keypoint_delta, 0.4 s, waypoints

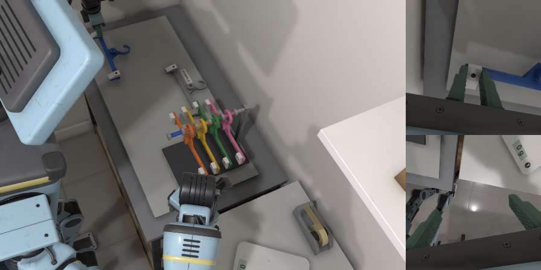R 50 991 335, -1 100 1, 77 1 -64, 110. L -320 1222 1190, 4 100 3, 43 2 -90, 20. Base. Camera 2072, 7 86 51, 100 -8 0

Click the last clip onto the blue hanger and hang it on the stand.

R500501500500500500500500500 L521484358564481552581482516 B500500500
